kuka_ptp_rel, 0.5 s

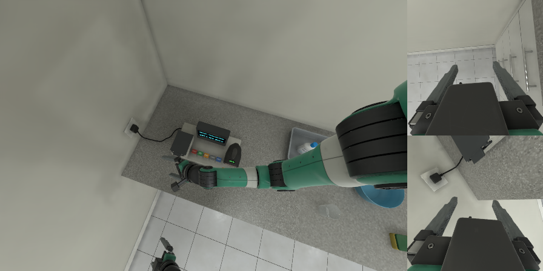R joints -18 -5 90 -25 -40 158, 411 -132 155, 76 -3 -65, -51 60 -62, 80. L joints 0 -8 86 0 -50 0, 330 200 74, 48 0 -88, 0 -100 0, 80. Torso joints 587. Base. Camera 218 -53 888, 12 -34 -93, -95 -32 0

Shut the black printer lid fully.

R: PTP_REL {A1 -3.15, A2 0.45, A3 0.22, A4 -2.66, A5 -0.76, A6 3.84}
